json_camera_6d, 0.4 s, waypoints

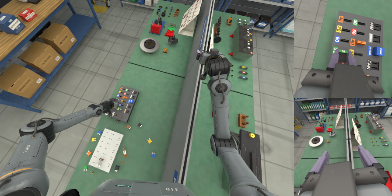R 343 -252 592, 23 -61 76, 97 17 -17, 94. L -271 24 961, 20 -22 95, 95 29 -13, 28. Base. Camera 973, 0 -36 -93
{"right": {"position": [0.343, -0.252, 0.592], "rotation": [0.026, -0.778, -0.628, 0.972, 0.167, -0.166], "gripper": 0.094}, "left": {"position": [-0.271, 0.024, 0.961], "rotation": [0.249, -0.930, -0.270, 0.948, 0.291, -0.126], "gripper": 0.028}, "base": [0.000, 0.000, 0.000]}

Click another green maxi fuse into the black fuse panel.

{"right": {"position": [0.343, -0.252, 0.592], "rotation": [0.026, -0.778, -0.628, 0.972, 0.167, -0.166], "gripper": 0.094}, "left": {"position": [-0.271, 0.025, 0.960], "rotation": [0.260, -0.928, -0.267, 0.948, 0.298, -0.113], "gripper": 0.043}, "base": [0.001, 0.000, 0.000]}
